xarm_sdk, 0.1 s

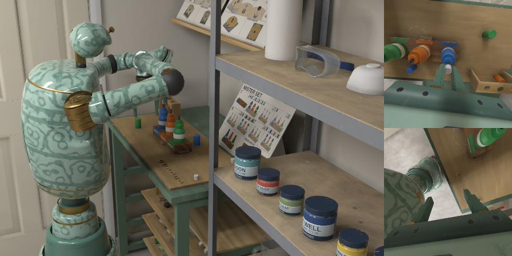R 313 63 234, 1 -2 -100, 100 2 1, 74. L 434 369 190, -1 0 -100, -6 100 0, 17. Base. Camera 102 -1835 873, 19 92 -35, 98 -21 0
right.set_servo_cartesian([312.5, 63.4, 233.5, 179.4, 1.3, 91.4])
right.set_gripper_position(574)
left.set_servo_cartesian([434.4, 368.8, 189.8, -179.8, -0.4, -176.8])
left.set_gripper_position(130)
base.move(0.0, 0.0, 0.0)

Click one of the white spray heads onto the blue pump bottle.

right.set_servo_cartesian([312.5, 63.6, 233.4, 179.5, 1.3, 91.4])
left.set_servo_cartesian([433.6, 368.1, 183.4, -179.8, -0.4, -176.9])
left.set_gripper_position(76)
base.move(0.0, -0.1, 0.0)
